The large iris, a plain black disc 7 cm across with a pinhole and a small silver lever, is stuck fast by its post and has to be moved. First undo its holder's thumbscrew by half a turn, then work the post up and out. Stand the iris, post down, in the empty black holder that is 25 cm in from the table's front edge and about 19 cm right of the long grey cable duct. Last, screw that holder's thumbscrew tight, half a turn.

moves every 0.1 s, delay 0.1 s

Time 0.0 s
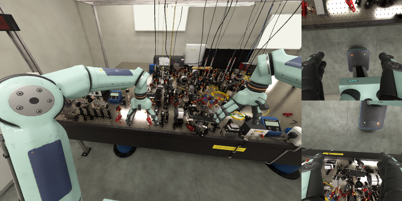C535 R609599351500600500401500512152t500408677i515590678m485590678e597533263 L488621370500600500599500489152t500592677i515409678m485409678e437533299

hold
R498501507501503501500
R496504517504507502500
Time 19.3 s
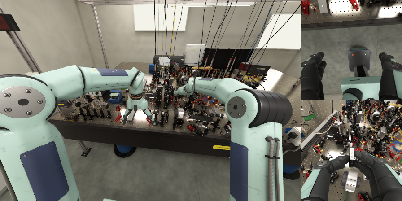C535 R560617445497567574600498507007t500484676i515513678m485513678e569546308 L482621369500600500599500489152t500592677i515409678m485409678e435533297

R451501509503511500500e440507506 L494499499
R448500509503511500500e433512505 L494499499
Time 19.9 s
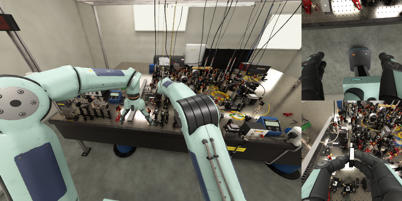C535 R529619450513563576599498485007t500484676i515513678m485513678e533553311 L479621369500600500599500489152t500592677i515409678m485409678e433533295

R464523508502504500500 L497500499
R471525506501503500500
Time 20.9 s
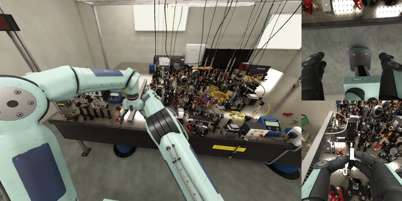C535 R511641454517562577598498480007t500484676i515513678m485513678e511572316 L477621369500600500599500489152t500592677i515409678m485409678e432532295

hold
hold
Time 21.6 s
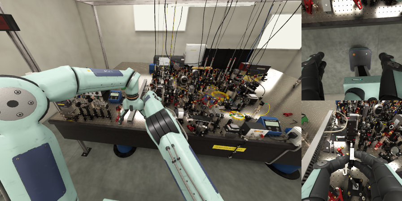C535 R512643454517562577598498479007t500484676i515513678m485513678e511572317 L477621369500600500599500489152t500592677i515409678m485409678e432532295

R499500497e501497499
R499500496e501497499
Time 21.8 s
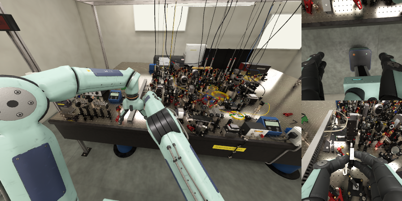C535 R512643454517562577598498479007t500484676i515513678m485513678e512572317 L477621369500600500599500489152t500592677i515409678m485409678e432532295

Re503497500
R500500500497500500500
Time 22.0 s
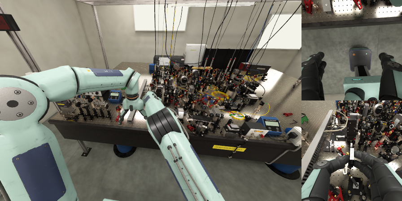C535 R511643453517562577598498479007t500484676i515513677m485513678e513571317 L477621369500600500599500489152t500592677i515409678m485409678e432532295

R501499503494500501500
R502498507491500502500
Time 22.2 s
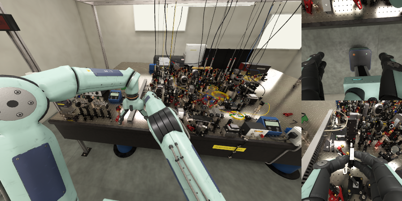C535 R511643453517563576598498479007t500484676i515513677m485513678e514571317 L477621369500600500599500489152t500592677i515409678m485409678e432532295

R502497510489500503500
R502497511489500503500
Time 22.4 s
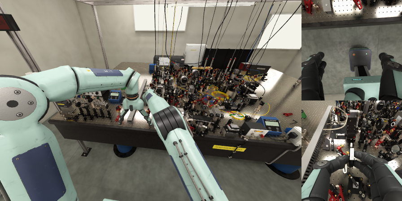C535 R512643454517567572598498479007t500484676i515513677m485513678e518572321 L477621369500600500599500489152t500592677i515409678m485409678e432532295

R502498509491500502500
R501500504495500501500
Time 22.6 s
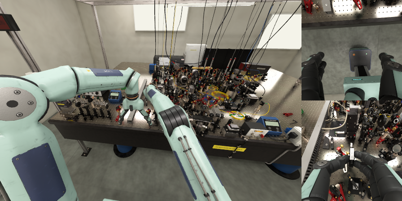C535 R512643457515573566598498479007t500484676i515513677m485513678e523576326 L477621369500600500599500489152t500592677i515409678m485409678e432532294

R500499501498499501500
hold
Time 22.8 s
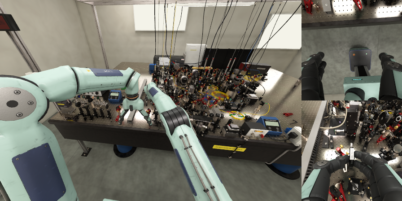C535 R512643458515577563598498479007t500484676i515513677m485513678e525579329 L477621369500600500599500489152t500592677i515409678m485409678e432532294

hold
hold
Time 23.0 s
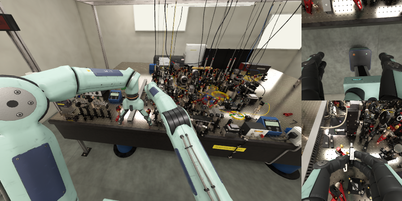C535 R512643458514577562598498480007t500484676i515513677m485513678e526579329 L477621369500600500599500489152t500592677i515409678m485409678e432532295

R500502500
R500505500
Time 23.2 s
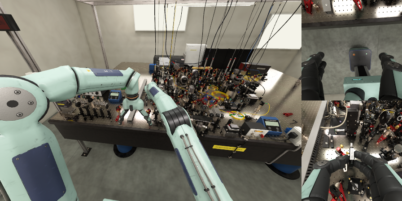C535 R512643458514577562598498480007t500484676i515513677m485513678e526579329 L477621369500600500599500489152t500592677i515409678m485409678e432532295

R500509500
R500510500
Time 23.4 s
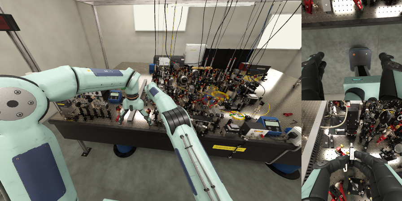C535 R512644458514577562598498480007t500484676i515513677m485513678e526580329 L477621369500600500599500489152t500592677i515409678m485409678e432532295

R500509500
R500508500
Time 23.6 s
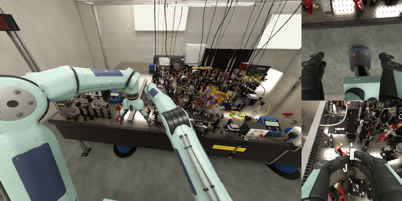C535 R512646458514577562598498480007t500484676i515513677m485513678e525580329 L477621369500600500599500489152t500592677i515409678m485409678e432532295

R500506500
R500505500
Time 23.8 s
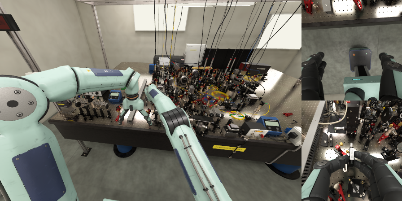C535 R512648458514577562598498480007t500484676i515513677m485513678e525581330 L477621369500600500599500489152t500592677i515409678m485409678e432532295

hold
R500501499
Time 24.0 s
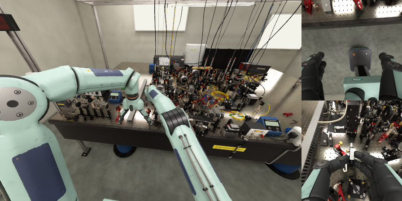C535 R512649458514577562598498480007t500484676i515513677m485513678e525581330 L477621369500600500599500489152t500592677i515409678m485409678e432532295

hold
R500500500
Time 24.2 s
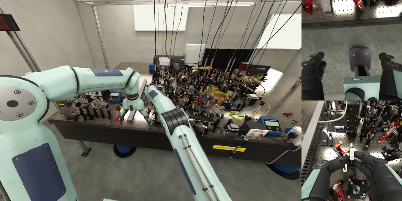C535 R512650458514577562598498480007t500484676i515513677m485513678e525581330 L477621369500600500599500489152t500592677i515409678m485409678e432532295

hold
hold
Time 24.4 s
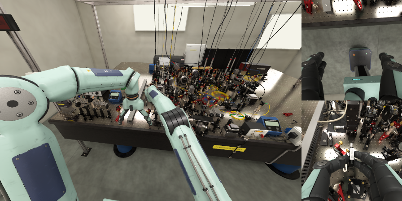C535 R512650458514577562598498480007t500484676i515513677m485513678e525581330 L477621369500600500599500489152t500592677i515409678m485409678e432532295

hold
Rt500514494i500489495m500488495
R500498500t500499500i500499500m500499500
R500496500i500501500m500501500
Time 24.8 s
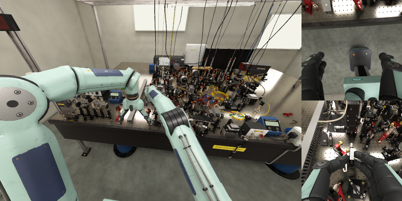C535 R512650458514577562598498480007t500484676i515513678m485513678e525581330 L477621369500600500599500489152t500592677i515409678m485409678e432532295

R500493500
R500488500t500500499i500501500m500501500
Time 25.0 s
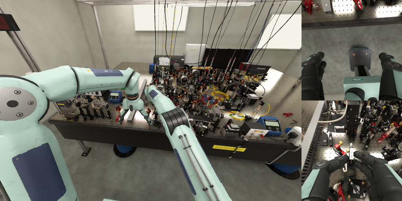C535 R512649458514577562598498480011t500481676i515514678m485515678e525581330 L477621369500600500599500489152t500592677i515409678m485409678e432532294

R500483499i500501500m500501500
R501481498501498498500t500496500i500505500m500505500
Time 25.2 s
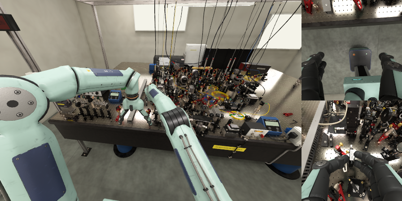C535 R512645458514577563598499480011t500481676i515515678m485515678e525580329 L477621369500600500599500489152t500592677i515409678m485409678e432532295

R502481498502495496500t500491500i500509500m500510499
R502478497503492495500t500488501i500512500m500512500
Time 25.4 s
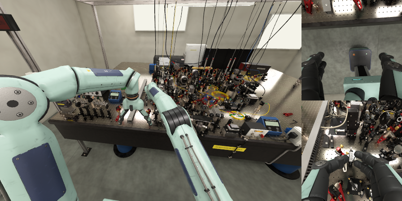C535 R512642457514576563598497482015t500480676i515517678m485517678e525578329 L477621369500600500599500489152t500592677i515409678m485409678e432532295

R503474497503490494500t500487501i500513500m500513500
R503476497503488493500t500488500i500513500m500512500
